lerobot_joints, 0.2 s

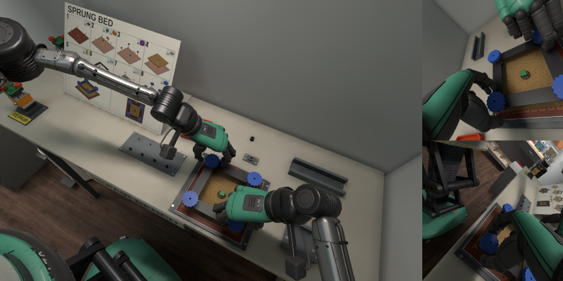R joints 81 62 -74 104 119 -84 -76, 414 -187 57, 0 1 -100, -42 91 0, 50, tips 16 14 124, 24 79 125, 6 80 125, -10 41 65, -22 39 58. L joints 109 31 -107 101 86 -41 18, 506 -33 55, 2 0 -100, -57 82 -1, 50, tips 15 -15 124, 24 -79 125, 7 -79 125, -10 -41 63, -22 -39 59. Torso joints 252. Base. Camera 257 -211 603, 45 34 -83, 65 -76 4
{"right_j1.pos": 81.0, "right_j2.pos": 62.1, "right_j3.pos": -74.1, "right_j4.pos": 103.5, "right_j5.pos": 119.3, "right_j6.pos": -83.5, "right_j7.pos": -75.6, "right_grip.pos": 52, "right_thumb_x.pos": 15.5, "right_thumb_y.pos": 14.0, "right_thumb_z.pos": 124.3, "right_index_x.pos": 23.5, "right_index_y.pos": 78.8, "right_index_z.pos": 125.2, "right_middle_x.pos": 6.0, "right_middle_y.pos": 79.9, "right_middle_z.pos": 125.5, "right_ring_x.pos": -9.8, "right_ring_y.pos": 40.5, "right_ring_z.pos": 65.1, "right_little_x.pos": -21.7, "right_little_y.pos": 39.0, "right_little_z.pos": 58.3, "left_j1.pos": 108.5, "left_j2.pos": 31.0, "left_j3.pos": -107.3, "left_j4.pos": 100.7, "left_j5.pos": 86.2, "left_j6.pos": -40.9, "left_j7.pos": 18.3, "left_grip.pos": 52, "left_thumb_x.pos": 15.1, "left_thumb_y.pos": -14.6, "left_thumb_z.pos": 124.1, "left_index_x.pos": 23.9, "left_index_y.pos": -79.2, "left_index_z.pos": 125.1, "left_middle_x.pos": 6.7, "left_middle_y.pos": -79.2, "left_middle_z.pos": 125.3, "left_ring_x.pos": -9.8, "left_ring_y.pos": -40.8, "left_ring_z.pos": 63.1, "left_little_x.pos": -21.5, "left_little_y.pos": -39.4, "left_little_z.pos": 58.6, "t1.pos": 252.4, "forward.pos": 0.0, "left.pos": 0.0, "turn_left.pos": 0.0}

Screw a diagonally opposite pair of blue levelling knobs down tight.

{"right_j1.pos": 82.6, "right_j2.pos": 54.9, "right_j3.pos": -74.5, "right_j4.pos": 97.3, "right_j5.pos": 119.6, "right_j6.pos": -95.9, "right_j7.pos": -90.1, "right_grip.pos": 49, "right_thumb_x.pos": 15.0, "right_thumb_y.pos": 17.5, "right_thumb_z.pos": 124.3, "right_index_x.pos": 23.5, "right_index_y.pos": 77.9, "right_index_z.pos": 125.2, "right_middle_x.pos": 6.0, "right_middle_y.pos": 77.9, "right_middle_z.pos": 125.0, "right_ring_x.pos": -9.6, "right_ring_y.pos": 40.5, "right_ring_z.pos": 65.9, "right_little_x.pos": -21.1, "right_little_y.pos": 39.1, "right_little_z.pos": 59.2, "left_j1.pos": 109.2, "left_j2.pos": 29.3, "left_j3.pos": -106.9, "left_j4.pos": 105.3, "left_j5.pos": 68.0, "left_j6.pos": -49.6, "left_j7.pos": 52.2, "left_grip.pos": 49, "left_thumb_x.pos": 15.1, "left_thumb_y.pos": -18.1, "left_thumb_z.pos": 124.2, "left_index_x.pos": 23.9, "left_index_y.pos": -78.1, "left_index_z.pos": 125.1, "left_middle_x.pos": 6.7, "left_middle_y.pos": -77.7, "left_middle_z.pos": 125.3, "left_ring_x.pos": -9.8, "left_ring_y.pos": -40.4, "left_ring_z.pos": 64.9, "left_little_x.pos": -21.2, "left_little_y.pos": -39.4, "left_little_z.pos": 58.8, "t1.pos": 250.7, "forward.pos": -0.1, "left.pos": 0.0, "turn_left.pos": 0.0}
